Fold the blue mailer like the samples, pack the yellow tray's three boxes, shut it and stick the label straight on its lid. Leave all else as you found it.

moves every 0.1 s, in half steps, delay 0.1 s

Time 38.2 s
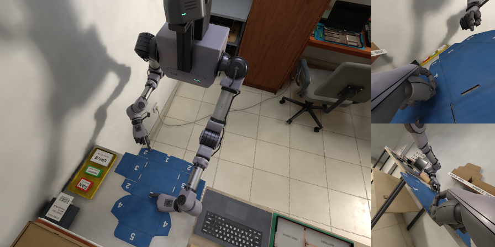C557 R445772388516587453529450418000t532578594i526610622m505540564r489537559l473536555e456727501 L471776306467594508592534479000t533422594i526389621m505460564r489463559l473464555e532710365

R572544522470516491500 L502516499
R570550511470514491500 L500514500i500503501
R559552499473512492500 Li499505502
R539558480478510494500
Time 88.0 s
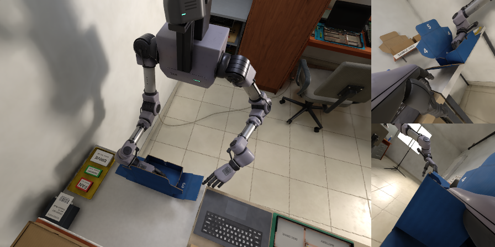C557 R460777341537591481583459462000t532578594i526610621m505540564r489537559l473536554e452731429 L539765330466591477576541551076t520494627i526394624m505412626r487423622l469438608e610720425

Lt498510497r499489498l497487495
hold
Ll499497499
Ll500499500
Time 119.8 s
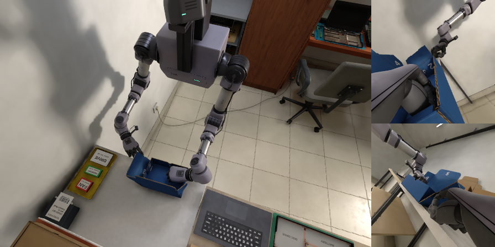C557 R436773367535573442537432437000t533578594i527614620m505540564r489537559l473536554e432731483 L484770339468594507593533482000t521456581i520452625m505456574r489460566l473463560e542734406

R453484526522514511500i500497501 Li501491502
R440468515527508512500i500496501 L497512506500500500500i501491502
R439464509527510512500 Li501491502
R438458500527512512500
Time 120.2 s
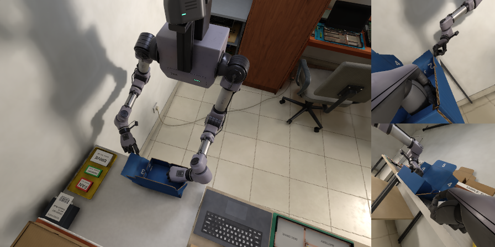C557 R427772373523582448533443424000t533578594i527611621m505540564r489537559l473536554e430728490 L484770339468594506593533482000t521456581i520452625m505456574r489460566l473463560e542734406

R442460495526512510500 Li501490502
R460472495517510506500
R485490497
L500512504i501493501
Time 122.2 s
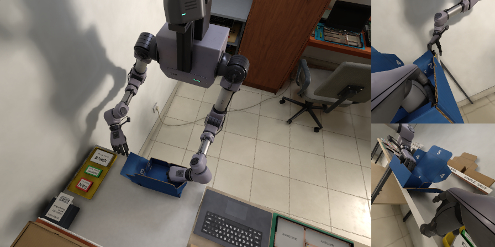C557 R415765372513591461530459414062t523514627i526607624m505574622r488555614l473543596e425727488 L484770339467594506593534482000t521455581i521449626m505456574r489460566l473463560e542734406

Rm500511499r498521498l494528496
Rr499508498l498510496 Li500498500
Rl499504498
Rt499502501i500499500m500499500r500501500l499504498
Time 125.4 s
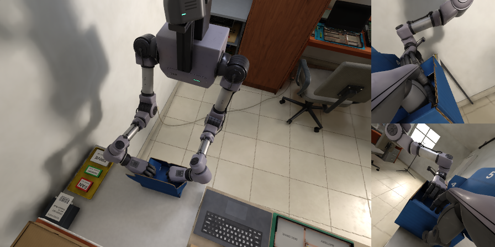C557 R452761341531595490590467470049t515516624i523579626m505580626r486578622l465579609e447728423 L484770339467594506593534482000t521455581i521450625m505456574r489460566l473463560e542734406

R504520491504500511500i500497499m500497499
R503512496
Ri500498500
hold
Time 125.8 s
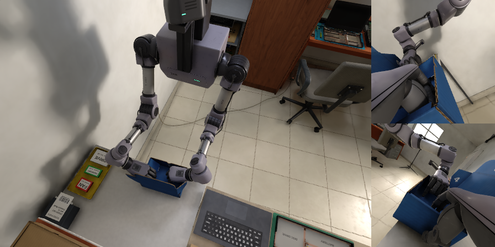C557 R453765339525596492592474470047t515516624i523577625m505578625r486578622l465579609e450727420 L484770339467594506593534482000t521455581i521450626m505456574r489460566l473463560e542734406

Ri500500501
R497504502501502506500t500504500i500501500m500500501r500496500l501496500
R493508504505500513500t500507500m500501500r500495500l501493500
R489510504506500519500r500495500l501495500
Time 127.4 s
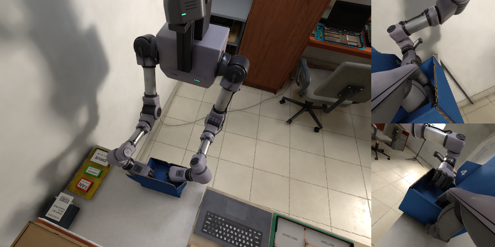C557 R450767339510599497594489469023t516532622i522569625m505570625r487572621l468568609e454726417 L484770339467594506593534482000t521455581i521450625m505456574r489460566l473463560e542734406

Rt501512497i499490498m500494499r500498500l500498500
Rt502514496i499488497m500493498l500498500
R497502502499500498500t502516495l500498500
R495500503495500487500t502517494i499487497m500492498r500498500l500498500 Li500500499
R493498504490500474500t502518494l500498500
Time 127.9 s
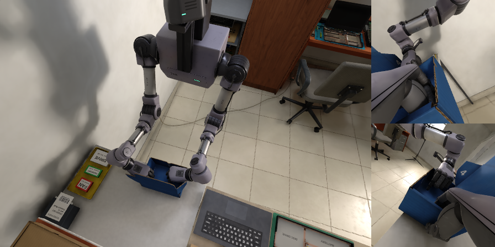C557 R450767339512599496594488469021t516533623i522568625m505569625r487570621l468567610e454726417 L484770339467594506593534482000t521455581i521450626m505456574r489460566l473463560e542734406

R491498505488500466500t502519493i499486496r500498500l499498499
R491496505488500463500t502520493i499485496m500491497r500497500l500497499
R493494504488502463500t503520493i499485496m500491497l499496499
R495494503488502466500t503520492r500497499l499497500
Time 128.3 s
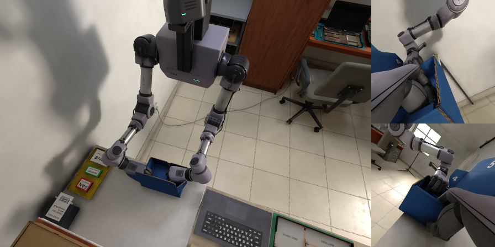C557 R449767340534593489589464471014t515536622i522564625m505565625r487568621l467568609e444727421 L483770339467594506592534482000t521455581i521451625m505456574r489460566l473463560e542734406

R496496500492502477500t503521492i499488496m500494498r500497499l499497500 Li500499500
Rt503523490l499497500
Rt503524490i499488496l499496500 Li500499500
Rt503525489r500498500l499496500 Li500499500
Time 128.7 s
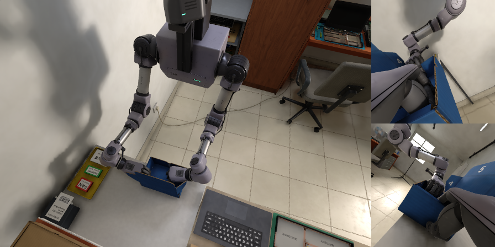C557 R448766340544589487585454473012t516535622i522562625m505563625r488565621l467569609e438727423 L484770339467594506592534482000t521455581i521450625m505456574r489460566l473463560e542734406

Rt502519493i499491497m500497499r500499500l499497500
Rt501507498i500497499m500499499l500499500
Rt500499500i500501500m500501500r500501500l500501500
R503498498502502508500
R506500499506502524500
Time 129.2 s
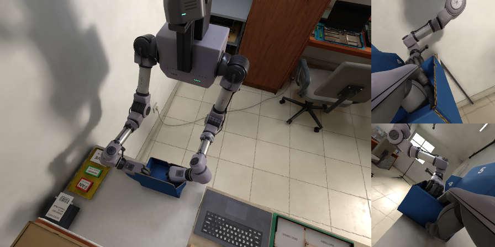C557 R448766340544589486585454473016t516533623i522563625m505564625r488565621l467570609e438727423 L483770339467594506593534482000t521455581i521450625m505456574r489460566l473463560e542734406

R511502499510502531500i500499500m500499500 Li500498500
R511504499511502533500r500499500l500499500
R510504497512500534500t500502500r500498500l500498500
R509504500511500533500r500497500l501497500
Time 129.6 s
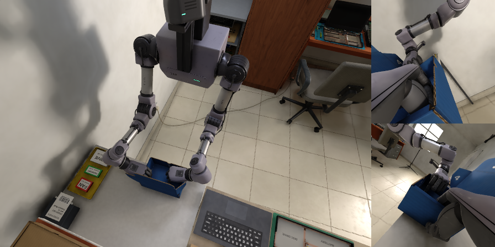C557 R449767339523597492592476469015t516533623i522563625m505563625r488565621l467570609e446727420 L483770339467594506593534482000t521455581i521451625m505456574r489460566l473463560e542734406

R507502501507500521500t499503499l501497500 Li500498500
R505502502503500510500
Rt500504499l500498500 Li500498500
Rt500504499
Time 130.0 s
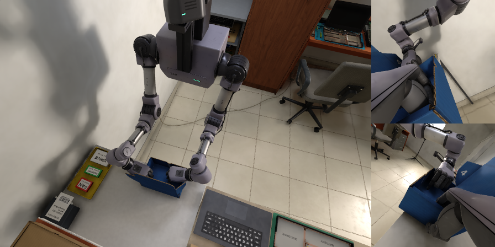C557 R449767339510599496594489469015t516533623i522563625m505563625r488563621l468567609e454726418 L483770339467594506593534482000t521455581i521451625m505456574r489460566l473463560e542734406

Rt499496501i500499500r500500501
Rt499495501i500496500m500496500r500497501l501496500
Rl501495500
Ri500495500m500496501r500495500
Ri500499500m500501500r501494500l501495500 Li500498500
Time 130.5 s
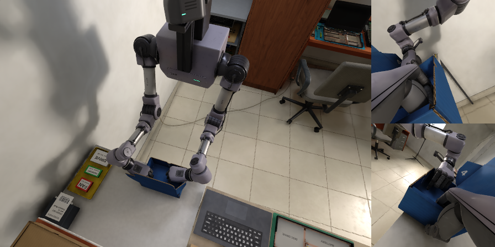C557 R449767339510599496594489469017t515529624i522560625m505561625r488561622l469563609e454726417 L484770339467594506593534482000t521455581i521450625m505456574r489460566l473463560e542734406

Rt501511498i500494498m500498499l501495500
Rt502523492i499489495m500495497r500496498
R497502504t504531487i499484493m500492496r501493497
Rt504529488m500494497l500497499
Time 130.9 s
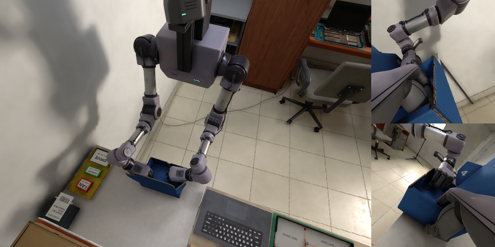C557 R450767339510599496594489469013t515531624i521558625m505559625r488558623l470558610e454726417 L484770339467594506593534482000t521455581i521450625m505456574r489460566l473463560e542734406

Rm500494498r500495498l500497499
Rt504525490i499487495m500495499
Rt504525489r500496499l500499500
Rr500497499
R504500500497500499500t504523490i499488495
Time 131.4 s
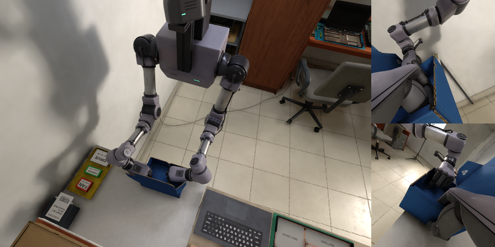C557 R449767339510599497595490469004t515536623i521554624m505555624r488556621l470557609e454726417 L483770339467594506593534482000t521455581i521451625m505456574r489460566l473463560e542734406

R504498503487500501500t503520492i499490496m500497498l500498500
R505498504473500501500t503518494i499492497m500497499
R503498505464500502500t503516494i499493497m500498499 Li500497501
R503498505462500501500t502515495l500497499
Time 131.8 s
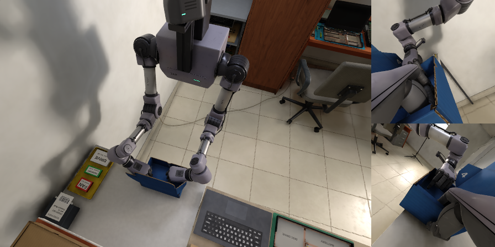C557 R449767339509598485595487471005t515535623i521554624m505556624r488556621l470557610e455728421 L483770339467594506593534482000t521455581i521451625m505456574r489460566l473463560e542734406

R503498505461500504500t502514495i500494498l500497499
R504500503462500505500i500495498l500497499 Li500499500
R504500503463500507500t501513496
R504500503462502510500r500498499
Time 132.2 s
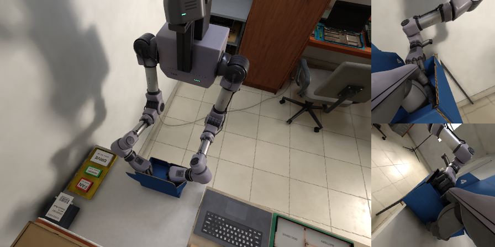C557 R449767339506591460595483475005t516535623i521554624m505556624r488556621l470557610e457732431 L484770339467594506593534482000t521455581i521450625m505456574r489460566l473463560e542734406

R504500503460502511500i500496499l500497499 Li500499500
R503500501460502511500t500513496l500497499 Li500499500
R503500501460502511500t500513496
R503500501463502512500t499512496
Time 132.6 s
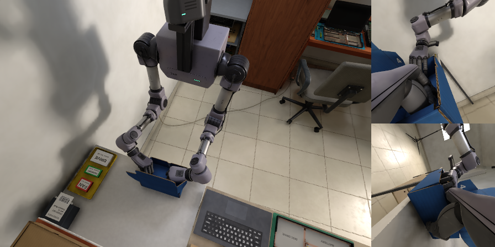C557 R449766339500578438596484479005t516535623i521555624m505556624r488556622l470558610e461735441 L483770339467594506592534482000t521455581i521451625m505456574r489460566l473463560e542734406

R502500499474502507500l500497499 Li500498500
Li500498500
R501502497t499511496
Li500498500
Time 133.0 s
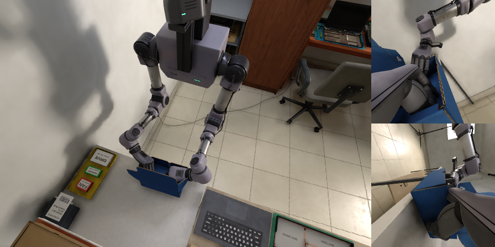C557 R449766339496570429597486480005t516535623i521555624m505556624r488557622l470559610e463735447 L483769339467594506592534482000t521455581i521451625m505456574r489460566l473463560e542734406

Rt499515495i500495498m500496498r500496498 Li500498500
Rt500524490i499490495m500494496r500495498 Li500498500
Rt500525489i499489495m500493496 Li500497500
Rt501526489i499488495m500492496
Rl501496499
R501506497494500501500
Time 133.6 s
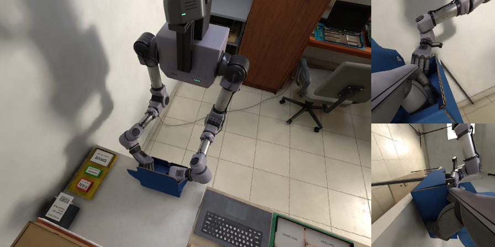C557 R449766339496570429597486480004t515536623i521554624m505555623r488556621l470559610e463735447 L483769339467594506592534482000t521455581i521451625m505456574r489460566l473463560e542734406

R501512497t501526489
R501516497492502502500 Li500497500
R501518497
Rt503527488i499486494m500494498r500496498l500497499 Li500496500
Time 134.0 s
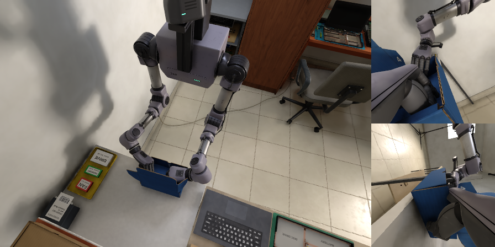C557 R449766339495570429597486479004t515536623i521554624m505555623r488556622l470558610e464735447 L483769339467594506592534482000t521455581i521451625m505456574r489460566l473463560e542734406

R502518499
hold
hold
R502516499t501514495i499493497m500497498r500498499l500499500
Rt500500499i500499500m500500499r500499500l500500501
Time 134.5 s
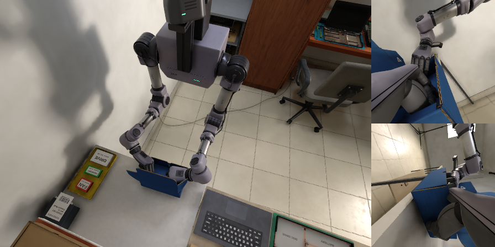C557 R449766339495571430597486479004t516536623i521554624m505555624r488557622l469559609e464735447 L484769339467594506592534482000t521455581i521450625m505456574r489460566l473463560e542734406

Rt500499500i500501500m500501500r500501500l500501500
hold
Rt499500500i500501500m500501500r500502500l500501499
Ri500502500m500502500r500502500l500502500
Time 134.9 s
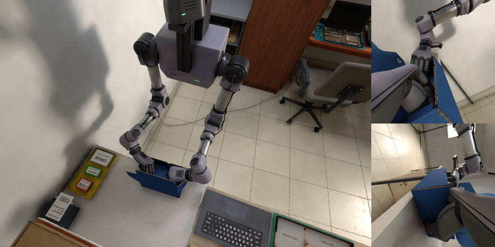C557 R449767338495570429597486479008t516533623i521555624m505556624r488557622l469559610e464735447 L484770339467594506592534482000t521455581i521450625m505456574r489460566l473463560e542734406

Rt499497500i500505500m500506500r500505500l499505500
Rt499492501i501510501m500509501r499509500l498507500
Rt499491501i501509501m500508501l499507500
Rt500495501i501507501m500505501
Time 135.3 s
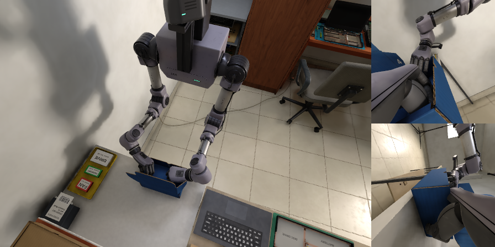C557 R449766338495569428597485479017t515530623i522560625m505562624r488563622l468564609e463735447 L484770339467594506593534482000t521455581i521450625m505456574r489460566l473463560e542734406

Rt500500501
Rt500502500
R503518510493498504500
R503520510490500506500 Li500496501
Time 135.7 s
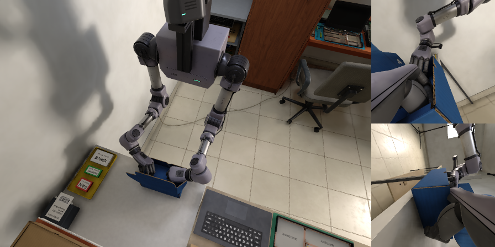C557 R449766338495569428597485479026t515526625i522567626m505567625r487568622l467568610e463735447 L484770339467594506593534482000t521455581i521450625m505456574r489460566l473463560e542734406

R504522511488500507500
R504524511487500505500
R502526512487500505500
hold
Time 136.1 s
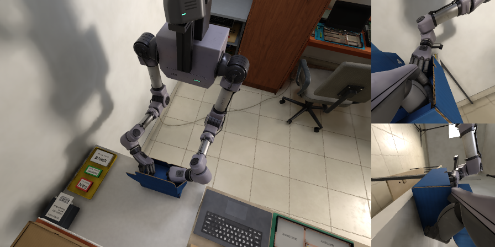C557 R449766337494566425597486479026t515526624i522567626m505567625r487568622l467568610e464735448 L484770339467594506593533482000t521455581i521450625m505456574r489460566l473463560e542734406

hold
R505528513
Li500497500
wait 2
R505522513491498505500t500503500i500495500m500497500r500496500l501496500
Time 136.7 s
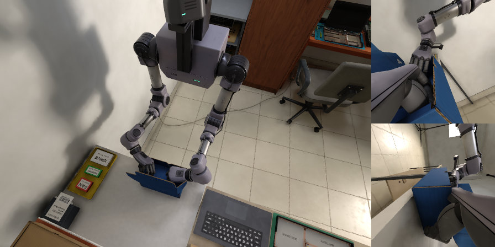C557 R449766337493566425597486479026t515526624i522567626m505567625r487568622l467568610e464735448 L484770339467594507593534482000t521455581i521450625m505456574r489460566l473463560e542734406

R505516513495498503500t500505500i499494500m500495500r500495500l501495500
R504510511496498500500i499494500r500495500l501495500
R502504508496498500500t500504500i499494499m500495500r500495500l501494500 L503510505
Rt500504500i499494499m500495500r500495500l501494500 L502500503
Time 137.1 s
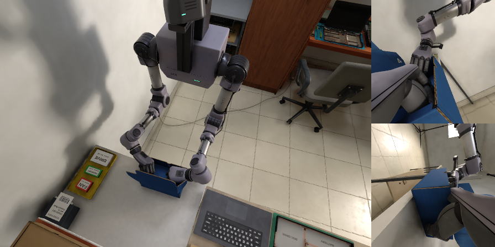C557 R449766338494568426597485479016t515531624i522561626m505562625r488562622l469563610e464736448 L484770339467594506593534482000t521455581i521450625m505456574r489460566l473463560e542734406

R500506504t500504500i499494500m500495500r500495500l501494500 L501490502
R494506497t500499500m500495500r500495500l501494500 L495490491
R486506483i500495500m500495500r500495500l500499500 L485494477i500499500
R472506463497502499500i500495500m500495500r500495500 L471498457500502500500i500501500
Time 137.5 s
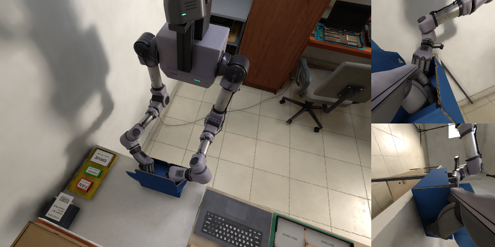C557 R448766338494567426597486479009t515531625i521555626m505556625r488556622l470557610e463736448 L483768338468594506593533482000t521455581i521451625m505456574r489460566l473463560e542734405

R458506445497504499500t500502500i500498500m500499500r500495500l500498499 L460498440500504500500i500501500
R448506431498504501500t500508498i500498498m500500499r500498499l500498499 L449498425500506500500
R445506425498504501500t501513497i500497498m500500499r500498499 L446500420i500501500
R447506429497506502500t501515496i500496498m500499499r500497499 L448500424498504501500
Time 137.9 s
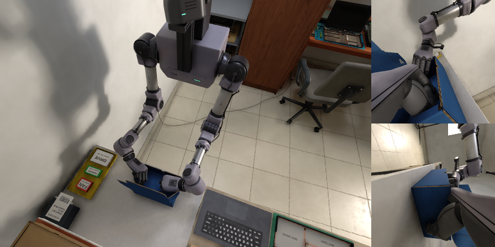C557 R440766326493567426596485477007t515531625i521552625m505554625r489553622l470556609e455734439 L474768325468594508592533479000t521455581i520452625m505456574r489460566l473463560e536729392

R453506437t501513496i500495498m500498499r500498499 L455500431497504499500
R465506453498504501500i499493498m500497499r500497499l500501500 L467500450
R475504468t501512497 L477502467
R489506485 L488508486500500500500
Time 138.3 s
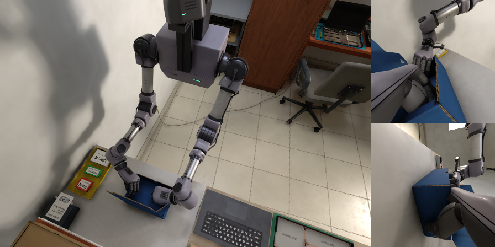C557 R431766314490566426596485474006t515533624i521553625m505554625r489554622l470557609e446730427 L466768312469595508592532477000t521455581i520453624m505456574r489460566l473463560e529718375

L491514496
L495516498
L493516499
hold
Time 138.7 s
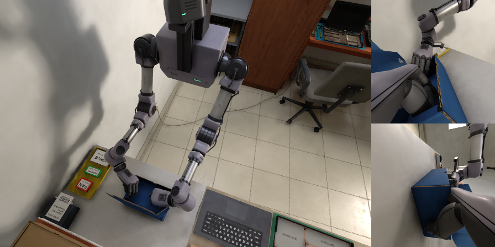C557 R431766313490566426595486474006t515532625i521552625m505553625r489554622l470557609e445729425 L464769311468594508592533477000t521455581i520454624m505456574r489460566l473463560e528714371

L499516503
hold
hold
R501502502503504505500t501510497i500496498m500499499 Li500498501
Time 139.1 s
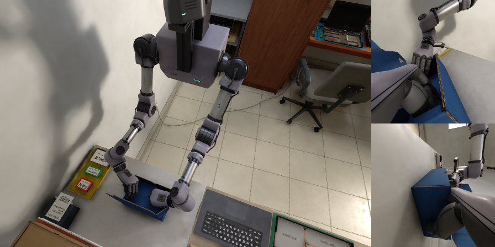C557 R431766312490566426595486474006t515532625i521552625m505553625r489554622l470557609e445729425 L463769310468594508592533477000t521455581i520454624m505456574r489460566l473463560e527713371

R503498501509508509500t500503499i500499499r500499500
R504494500512510509500t500499500i500499500m500501500r500501500 Li500497501
R503490501514510508500i500501500l500501500
R501484502520506498500t500499500r500502500l500502500 Li500497501
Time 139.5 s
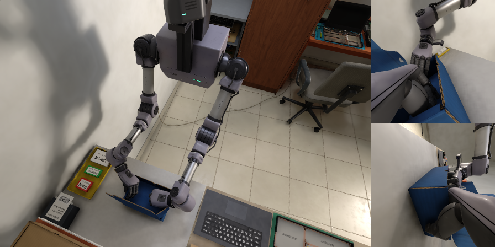C557 R431765312482571432594493468008t515530625i521553626m505554625r489554622l470557609e449729424 L464769310468594508592533477000t521456581i520454624m505456574r489460566l473463560e527713371

R498482501524502486500i500501500m500502500r500502500
R497480499528498480500t500497500i500503500m500504500r500503500l499504500 Li500497501
R497480499529498479500t500495499i501508500m500509500r499508500l499506500
R497480502529498477500t500493499i501514500m500511500r499510499l498508500 Li500496501
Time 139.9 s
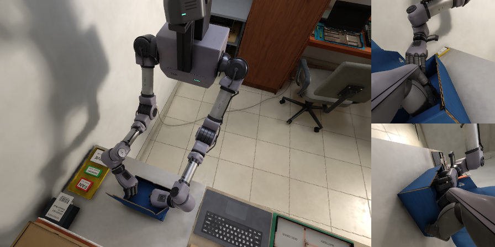C557 R431762312488583445593490466013t515528625i521555625m505557625r488557622l469561609e448726418 L464769310468594508592533477000t521456581i520454624m505456574r489460566l473463560e527713371

R497482502529498477500t500492500i501515500m500512501r499513499l498509500
R497480504529502477500t500491500i501514500m500512500r499512500l498511500 Li500496502
R498478505527506478500t500490500i501512500m500511500r499511500l498511500
R500476509527510478500t500489500i501511500m500511500r499511500l497512500
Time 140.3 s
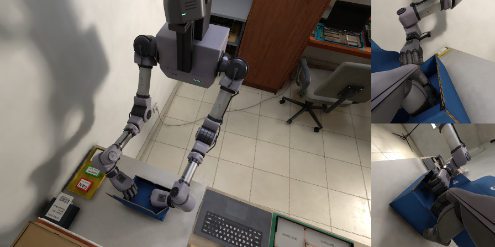C557 R431758313502593463591483462038t515519624i523572625m505572625r487572622l467573609e441720410 L464769310468594508592533477000t521456581i520453624m505456574r489460566l473463560e527713371

R499474510525512479500t500488500i501511500m500511500r499511500 Li500498501
R500474512525514479500t500488500i501511500m500511500r499512500l498508501 Li500496501
R500474512525516479500t500489500i501511500m500511500r499511500l498511499 Li500497501
R499474510523516480500t500489500i501511500m500511500r499511500l498511497 Li500498501
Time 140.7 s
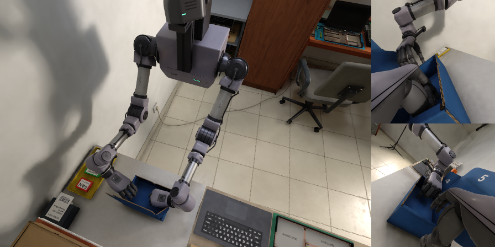C557 R431753316514597480584478451067t515504624i524586626m505586625r486586622l464586610e437716407 L464769310468594508592533477000t521455581i520453624m505456574r489460566l473463560e527713371

R499472510521516479500t500489500i501511500m500511500r499511500l498510496 Li500497501
R501460513504518479500t500489499i501509500m500511500r499511500l498509496
R503448517486522483500i501507500m500511500r499511500l498509496 Li500498501
R504440520477524483500i501505499m500508500l499507497
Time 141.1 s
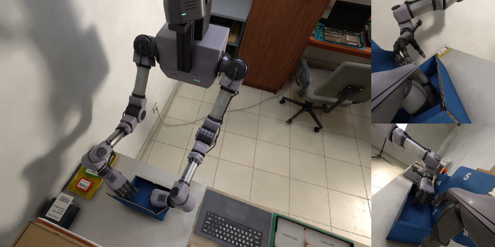C557 R432745318526596485573471439094t515491624i525600626m505600625r484600622l461597606e435716407 L464769310468594508592533477000t521455581i520453624m505456574r489460566l473463560e527713371

R505438518474526482500i500504499
R504434516474526482500m500502500 Li500497501
R506436515474526482500 Li500496501
R508438502472524483500i500502499
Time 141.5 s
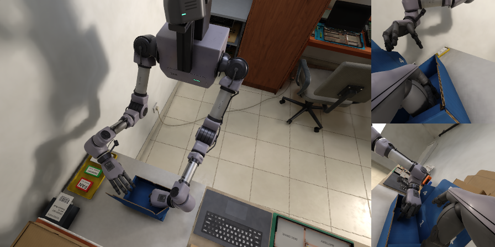C557 R433731320532588464557452433096t515488623i526604625m505606625r484606622l461601604e435724420 L464769310468594508592533477000t521455581i520454624m505456574r489460566l473463560e527713371

R509440488472526483500 Li500498501
R513442465473526485500 Li500497501
R514450447474526487500
R516450427474528487500 Li500496501
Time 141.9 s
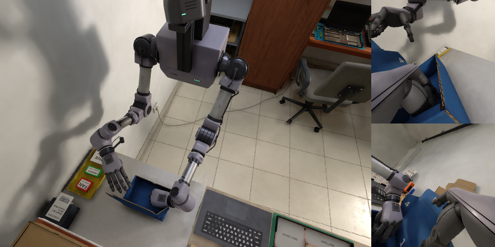C557 R435718315533575443538434435096t515488623i526602626m505606625r484606622l461601604e439728425 L464769310468594508592533477000t521456581i520454624m505456574r489460566l473463560e527713371

R517454424477526488500 Li500494501
R511472450484516493500
hold
Li501494502
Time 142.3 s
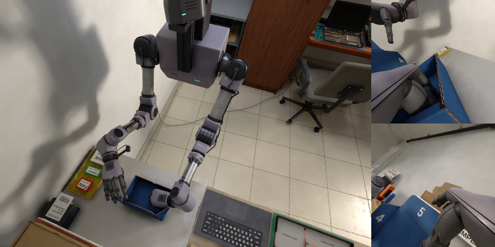C557 R438710301529564429524423440096t515488623i526601626m505606625r484606622l461601604e449726418 L464770310468594508592533477000t521456581i520453624m505456574r489460566l473463560e527713371

hold
R501502502
hold
Li500495501
hold
